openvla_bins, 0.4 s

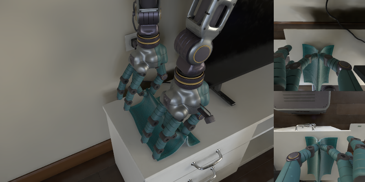R 159 145 824, 4 75 66, -89 32 -31, 2, tips 0 -17 232, 37 124 232, 0 14 234, -37 129 231. L 53 -2 1001, 4 75 66, 89 -33 32, 3, tips 0 15 232, 37 -124 232, 0 -16 234, -37 -125 232. Camera 749, -4 -75 -65

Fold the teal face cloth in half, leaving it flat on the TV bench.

128 128 128 128 128 128 0 128 128 128 128 128 128 128 128 128 128 126 129 128 128 128 128 128 128 0 128 128 128 128 128 128 128 128 128 128 128 128
